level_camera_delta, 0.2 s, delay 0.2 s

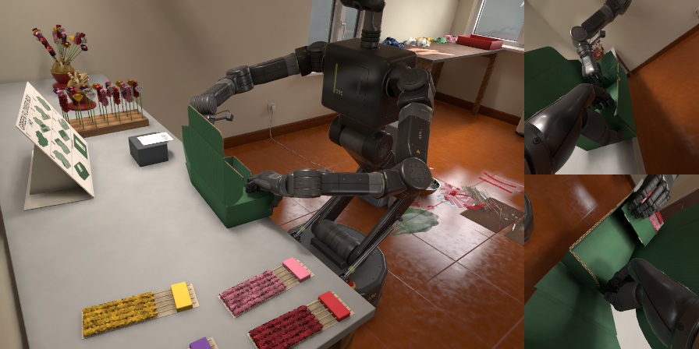R -160 635 1111, -29 96 3, 52 19 -83, 0, tips 15 38 124, 21 50 125, 4 49 124, -12 49 121, -27 49 109. L 42 621 941, -24 93 29, 60 38 -71, 58, tips 15 -14 124, 21 -85 125, 4 -88 125, -12 -88 121, -27 -84 109. Base. Camera 1439, 3 50 87, 100 -6 0

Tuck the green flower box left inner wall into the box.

R500506500501500499500t500538480i497471483m501494498r500499500l499501500 L495501498501513501482t500495500i500505500m500504500r500501500l500503500 B500500500
